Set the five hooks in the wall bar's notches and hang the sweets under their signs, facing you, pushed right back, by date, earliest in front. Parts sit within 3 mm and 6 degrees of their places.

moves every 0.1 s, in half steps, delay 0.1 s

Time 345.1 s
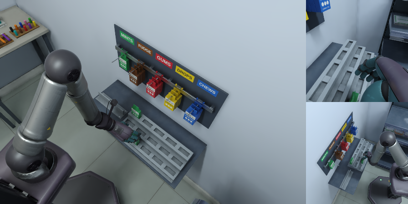C556 R485747367535584542577500436067t515506624i521588626m504588625r487588622l473590609e440616353

R500558500
R499528499
hold
hold
hold
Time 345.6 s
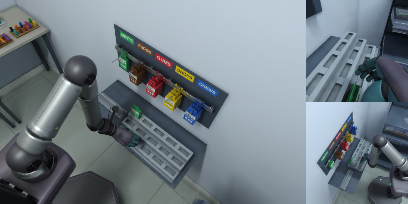C556 R485757367535584542577500436067t515506624i521588626m504588625r487588622l473590609e448629361

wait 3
R499498501
hold
hold
R499500499
hold
hold
R500510500
R501524501
R501540501
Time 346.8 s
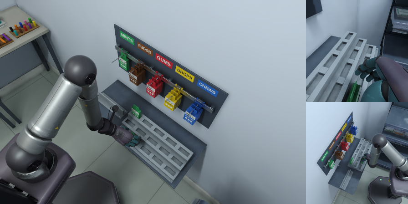C556 R485757367535584542577500436067t515506624i521588626m504588625r487588622l473590609e448629361

R501552501t500505500i500496500m500495500r500495500l500495500
R501552499l500494500
R500542500i500496500m500495500r500495500l500495500
R500526497t500504500i500495500m500495500r500495500l500496500
Rt500504500
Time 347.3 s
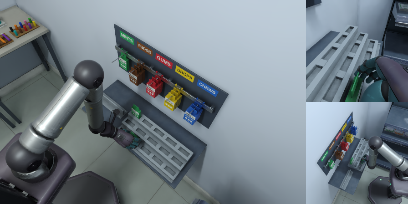C556 R485767368535584542577500436058t515510624i521584626m504583625r487583622l473584609e452639365

Ri500499500m500499500r500496500l500496500
Rt500509500i500497500m500499500
Rt500514499i500495500m500498500
Ri500494500
Rt500514498i500491499m500494499r500497500l500498500
hold
R500492500m500493499l500498500
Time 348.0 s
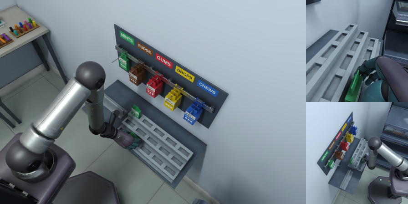C556 R485768368535584542577500436053t515514625i521582626m504582625r488578622l473580609e452640366

R500478500t500514498
R500454500
R499428499
R500402497t501513498i500493499m500495499
R500380497t501512499e439382431
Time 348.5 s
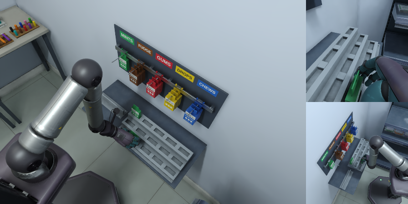C556 R485762368535584542577500436052t515514624i521581625m504581625r488576622l472578609e450634363

R499366499
R499358499t501511499
R491362511i500494500
R481370532t501511499m500496500
R463392560t501510499
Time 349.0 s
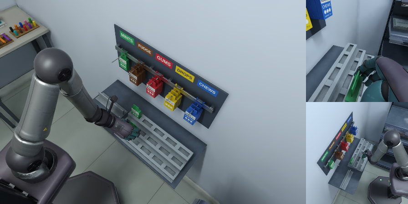C556 R485736368535584542577500436053t515513624i521581625m504581625r488576622l472578609e433609347

R448418588
R435444606
R431458616
R429466617
R429468617
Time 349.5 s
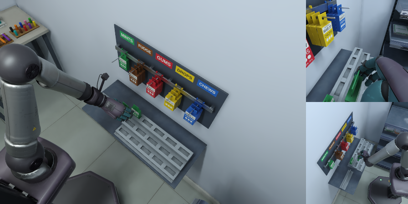C556 R475719386535584542577499436053t515513624i521581625m504581626r488576622l472578609e419601340

R428468616
R428468616
R428468619
R428468619
R438468617
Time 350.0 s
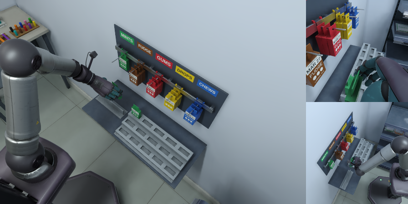C556 R460712411535584541577499436053t515513624i521581625m504581626r488576622l472578609e416604349

R451468613
R472472598
R495478576
R510484546
R512490521
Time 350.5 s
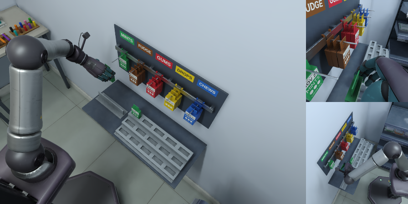C556 R451706434535584541577499436053t515513624i521581625m504581626r488576622l472578609e415610359

hold
hold
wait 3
R502500496
hold
hold
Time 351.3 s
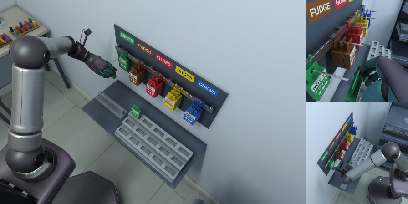C556 R452705437535584542577500436053t515513624i521581625m504581626r488576622l472578609e416611361

R508500503499500501500
R515500513497498503500
R525502523496498501500
R532502533496496501500
R543502545
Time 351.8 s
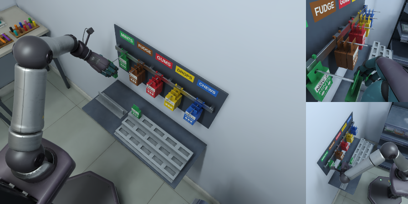C556 R454706439534585541578499437053t515513624i521581625m504581626r488576622l472578609e417612362

R550504555499498501500
R547504552
R537504542
R526504527500500500500
R519504517
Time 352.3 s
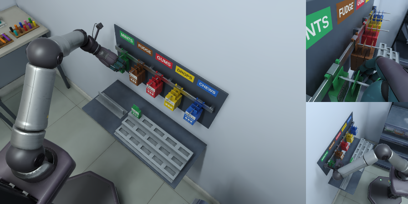C556 R463707450533586540578499438053t515513624i521581625m504581626r488576622l472578609e421619368

R512504510
hold
hold
hold
hold
